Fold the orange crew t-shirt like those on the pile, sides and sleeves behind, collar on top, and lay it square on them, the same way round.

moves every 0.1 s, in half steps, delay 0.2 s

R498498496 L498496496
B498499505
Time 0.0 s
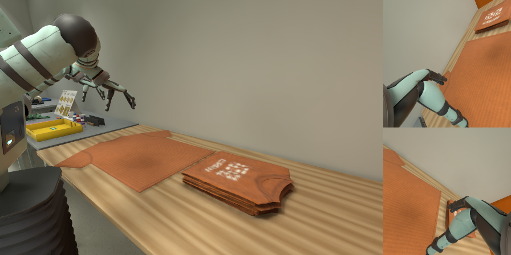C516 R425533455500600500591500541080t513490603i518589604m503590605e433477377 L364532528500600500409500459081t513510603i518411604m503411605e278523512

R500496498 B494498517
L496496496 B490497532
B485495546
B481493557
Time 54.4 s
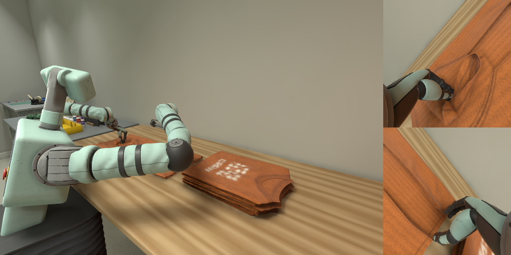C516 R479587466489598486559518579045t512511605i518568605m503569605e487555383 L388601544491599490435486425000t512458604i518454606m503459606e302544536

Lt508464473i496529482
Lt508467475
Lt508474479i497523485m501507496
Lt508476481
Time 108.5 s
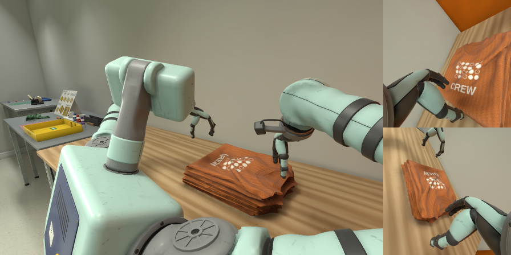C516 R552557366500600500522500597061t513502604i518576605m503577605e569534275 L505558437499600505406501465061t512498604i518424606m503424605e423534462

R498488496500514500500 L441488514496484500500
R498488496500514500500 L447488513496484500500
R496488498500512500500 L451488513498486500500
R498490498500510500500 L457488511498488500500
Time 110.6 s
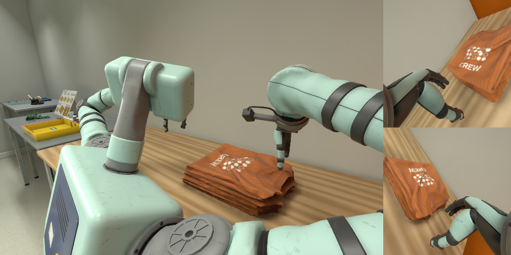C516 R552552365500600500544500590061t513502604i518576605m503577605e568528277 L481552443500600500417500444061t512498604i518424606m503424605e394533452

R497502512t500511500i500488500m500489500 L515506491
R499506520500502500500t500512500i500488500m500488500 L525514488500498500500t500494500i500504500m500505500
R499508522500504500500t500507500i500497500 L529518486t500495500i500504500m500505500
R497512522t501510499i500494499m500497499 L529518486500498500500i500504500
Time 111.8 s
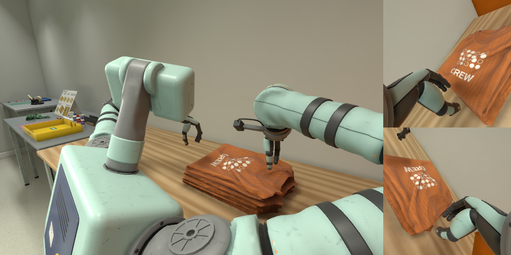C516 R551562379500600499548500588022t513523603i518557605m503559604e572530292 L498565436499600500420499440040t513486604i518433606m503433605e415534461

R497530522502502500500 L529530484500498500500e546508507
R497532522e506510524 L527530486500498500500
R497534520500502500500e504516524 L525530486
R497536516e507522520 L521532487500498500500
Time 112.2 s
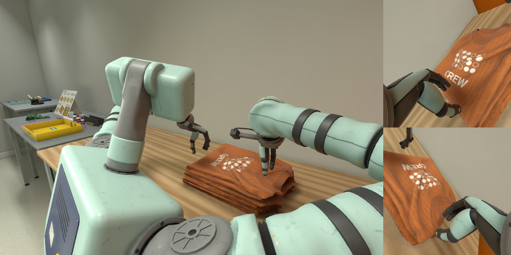C516 R551570385500600500550500587030t512518604i518561606m503561605e573533298 L505572433499600500421499438044t513489604i518432606m503432605e425536463

R497538514502502500500e505524522 L517532489
R497538510 L513532491
R498540506 L508534493
R498536504 L506530496
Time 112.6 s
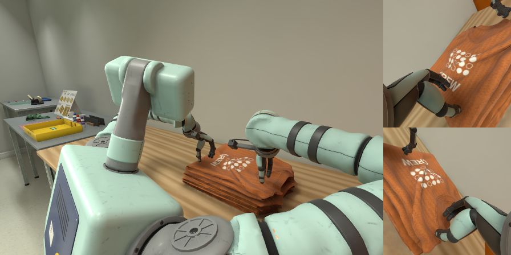C516 R551578389500600500551500586030t512518604i518561606m503561605e574536303 L510580431499600500422499437044t513489604i518432606m503432605e433538464

R498528500 L502522498
R498520498 L498514498
R498512498 L498510498
R498506498 L498506498
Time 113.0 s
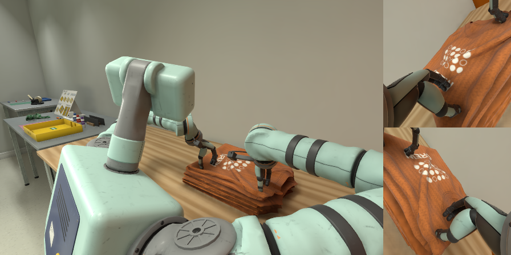C516 R550586390500600500551500586030t512518604i518561606m503561605e575541304 L511587431499600500422499437044t513489604i518432606m503432605e436542465

hold
hold
hold
L496500502m501500500
Rm501501500 L492500503
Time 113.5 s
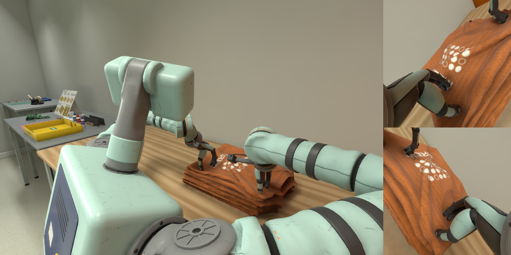C516 R550588390500600500551500586030t512518604i518561606m503561605e575543304 L511588430500600500422500437044t513489604i518432606m503432605e436543465

Rt501499501i500499500 L490500503
R498500500 L490500503
L490500505
Ri500499499m500501500 L490500505t498502500
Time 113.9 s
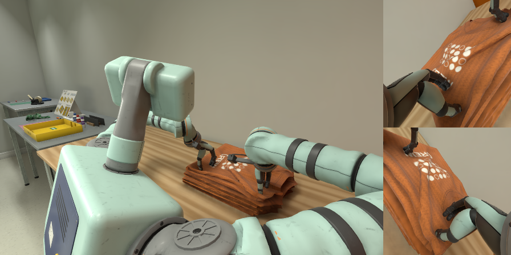C516 R551588390500600500551500586031t513518605i518561606m504561605e575543304 L510588431500600500422500437044t514488604i518432606m504432605e434543465

L488500505i500501499m499501500
L488500505t497502500
Rm499501500 L490500505
L490500505
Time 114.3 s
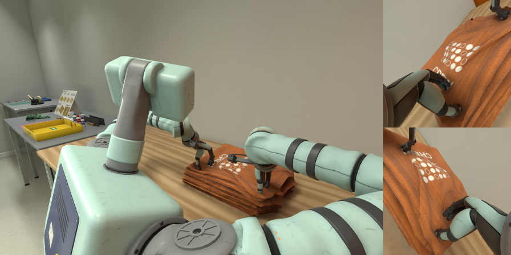C516 R551588390500600500551500586030t513518605i518561605m504561605e575543305 L508588432500600500422500437043t514488604i518432605m504432605e432543465

Rt500499499i499500500 L488500505t496503500
L488500505
Rm500501501 Li500500501
Ri500500501
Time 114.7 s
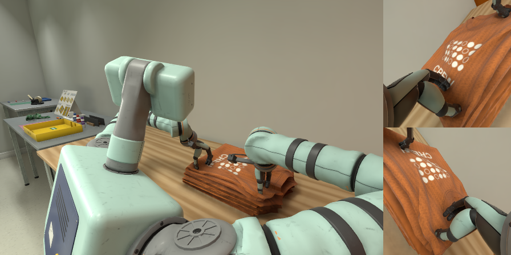C516 R551588390500600500551500586030t513518605i517561605m503561605e575543305 L506588433500600500422500437043t514488604i518433605m504432605e429543465

Rt500503500i500499500m501500500
Rt501509499i500496500m500498500 Lt496503500
Rt501514498i500492499m500496499
Rt501510498i500494499
Rt500504499
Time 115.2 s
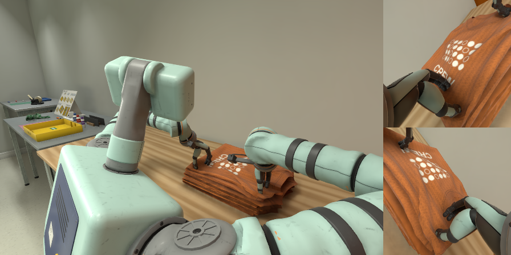C516 R550588390500600500551500586028t513520604i517560605m504561605e575543305 L506588433500600500422500437044t513489604i518433605m503432605e428543465

Rt500500501i500499500m500498501
Rt499497501
Ri500501500 Li499500500
Ri501500500
Rt500498501 Lm499500501
R498498498t500498501i500500501 L496498500t498502500
R498482498 L496484500
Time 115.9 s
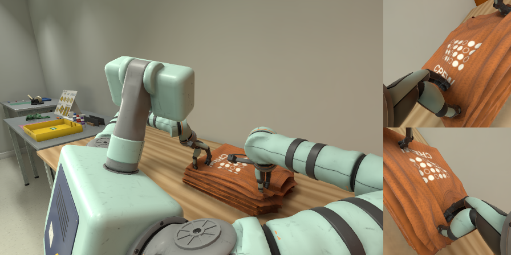C516 R551588390500600500551500586017t513527603i518556605m503557605e575543305 L506588434500600500422500437044t512489605i517433605m503433605e428543465

R498464498 L496466500
R498456498m500499500 L498456500m500500499
R498454498500502500500m500499500 L498454498t501501500i501498500m501498499
R500456498t500498500i500501500m500501500 L498456498t502500500
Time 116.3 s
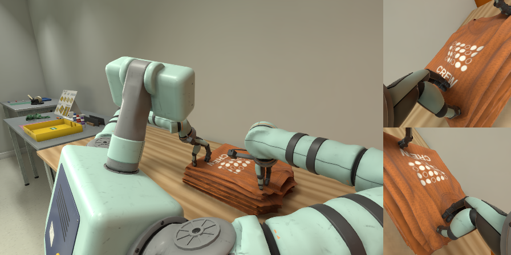C516 R550583390500600500551500586018t513525604i518556605m503556605e575541304 L506583434500600500422500437046t511491605i517433605m503432606e427541464

R500458496t500497500m500501500 L498456500t502501500i501497500m501497500
R501458492t500491500i500507500m500507500 L494458502t501502500i500497500
R499460486500498500500t500497500i500502500m500502500 L488460503m500498500
R497460480t500493500i500506500m500506500 L482460505t500503500i500497500m500497500
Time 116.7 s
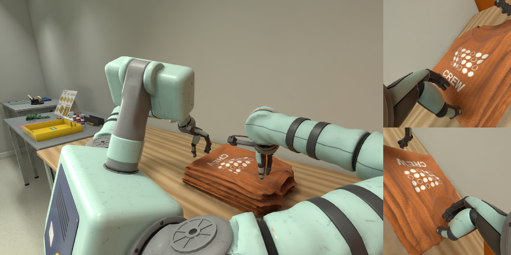C516 R551574390500600500552500586021t513523604i518557605m503557605e574535304 L505574434500600500422499437049t512491605i518430605m504430605e426537463

R500462476500498500500t500498500i500501500m500502500 L478462507500502500500i500498500
R500464472500496500500t500493500i500507500m500507500 L473462508500504500500t501504500i500496500m500495500
R500466470t500498500i500501500m500501500 L471466510t501502500i500498500m500498500
R502468466498498500500t500494500i500506500m500506500 L469468512500502500500t500505500i500495500m500495500
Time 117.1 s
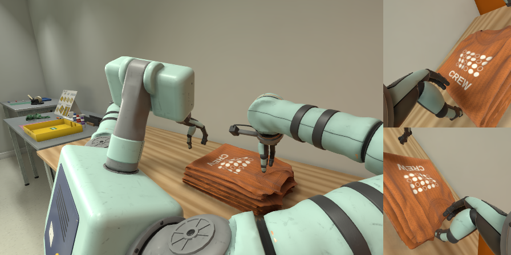C516 R551566385500600500550500586032t513517604i518562606m503562605e572531299 L501566436500600500421500438054t512494605i518427605m504427605e421534462

R502470464498496500500t500498500i500501500m500501500 L467468514500504500500t500503500i500498500m500498500
R500470464500496500500t500493500i500507500m500507500 L465470514502504500500t500506500i500495500m500495500
R500474464500496500500t500499500i500501500m500501500 L465474512502504500500t500503500i500498500m500498500
R500476466t500494500i500506500m500506500 L467476512t500505500i500495500m500495500
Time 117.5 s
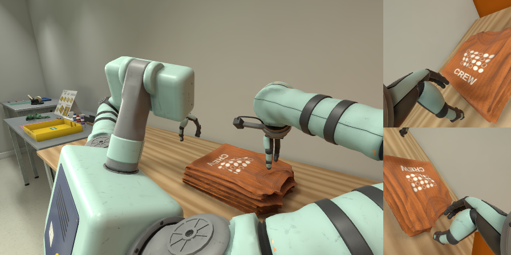C516 R551559378500600500548500588042t513512604i518566606m503567605e571529292 L494559439500600500420500440063t513498605i518423606m504423605e412533459

R500478466500498500500t500498500i500501500m500501500 L469478512500502500500t500502500i500497500m500497500
R502480468500496500500t500493500i500507500m500507500 L471480512t500505500i500495500m500495500
R500482472t500498500i500502500m500502500 L473482510500502502500t500503500i500498500m500497500
R500486476498498500500t500494500i500507500m500506500 L477486509500504502500t500505499i500496499m500495500
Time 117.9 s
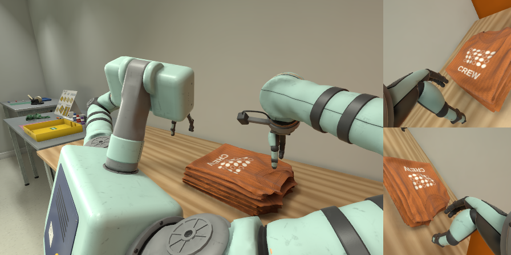C516 R551555371500600500546500589051t513508604i518571606m503571605e569528284 L487555442500600500418501442073t513503605i518418606m504418605e402532456

R501490478t500498500i500502500m500502500 L480488507t500502500m500497500
R501492484500498500500t500493500i500507500m500507500 L486492503t500504499i500495499m500495500
R501494490t500489500i500510499m500511500 L490494501500500500500
R498496494t500488499i500511499m500513500
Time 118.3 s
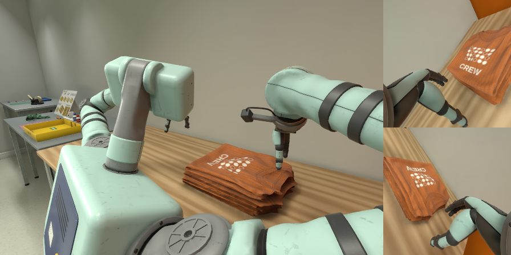C516 R552552366500600500544500590061t513503604i518577606m503576605e568528278 L482552444500600500417500444081t512508604i518414605m503414605e396532453

Ri500508499
hold
hold
Rt500499500
